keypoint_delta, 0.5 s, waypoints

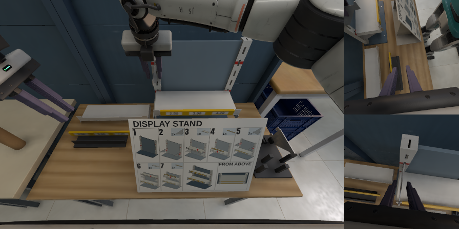R -68 302 438, -1 94 35, 100 0 1, 32. L -318 312 258, 34 94 1, 1 1 -100, 28. Base. Head 0 51. Camera 591, 0 78 63, 100 0 0

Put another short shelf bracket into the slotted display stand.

R563457477500501500500501500 L500500500 B500500500 E499500
